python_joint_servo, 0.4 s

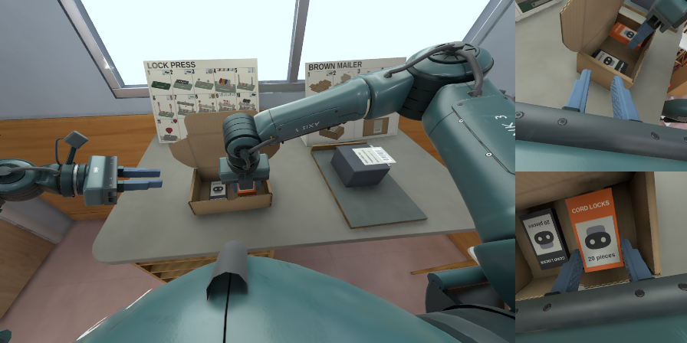R joints 103 17 -107 110 -97 75 94, 416 -14 59, 24 -1 -97, 1 -100 1, 51. L joints 38 82 -48 119 -48 38 -61, 422 207 118, 33 -83 -45, -93 -38 1, 29. Torso joints 346. Base. Head -7 46. Camera 109 -9 435, 69 -8 -72, -12 -99 0
right.servo_j([1.795, 0.296, -1.863, 1.919, -1.695, 1.309, 1.634])
right.gripper.move(0.051)
left.servo_j([0.665, 1.429, -0.837, 2.075, -0.842, 0.668, -1.068])
left.gripper.move(0.029)
torso.move(0.346)
base.move(0.000, 0.000, 0.000)
head.move(-0.121, 0.801)

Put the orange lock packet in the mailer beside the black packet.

right.servo_j([1.747, 0.270, -1.933, 1.900, -1.775, 1.248, 1.670])
right.gripper.move(0.065)
left.servo_j([0.667, 1.429, -0.836, 2.076, -0.842, 0.670, -1.064])
torso.move(0.344)
